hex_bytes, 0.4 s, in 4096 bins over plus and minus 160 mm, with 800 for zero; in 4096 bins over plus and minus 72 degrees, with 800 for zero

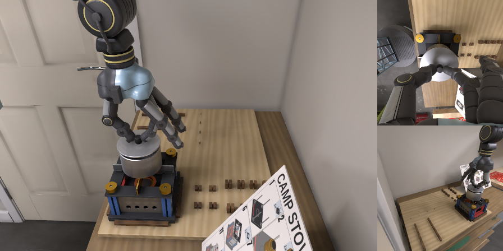R -128 400 531, 6 100 0, 99 -6 -10, 12, tips 0 -19 175, 30 99 175, 0 16 177, -30 99 175. Base. Camera 634, -1 58 81, 100 2 0

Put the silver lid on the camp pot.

80080785D800800800FFF800800800800800800800800800800800800800800800
